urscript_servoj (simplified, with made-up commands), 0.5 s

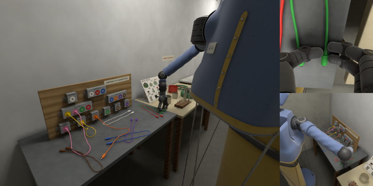R joints 94 122 -136 108 -52 -13 -150, 103 -767 2, -4 4 -100, -74 -67 0, 9, tips 0 -18 158, 15 12 159, -15 14 161. Torso joints 882. Base. Camera 501 461 610, -13 -94 -31, -99 13 0
servoj([1.6488, 2.1298, -2.3802, 1.8836, -0.9161, -0.2291, -2.6172])
rq_move(241)
set_thumb([0.000, -0.018, 0.158])
set_index([0.015, 0.012, 0.159])
set_middle([-0.015, 0.014, 0.161])
set_torso([0.882])
set_base([0.000, 0.000, 0.0000])

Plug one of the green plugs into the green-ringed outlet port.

servoj([1.6405, 2.1344, -2.3628, 1.8927, -0.9273, -0.2262, -2.6133])
rq_move(252)
set_thumb([0.000, -0.015, 0.157])
set_index([0.015, 0.009, 0.159])
set_middle([-0.015, 0.011, 0.160])
set_torso([0.881])
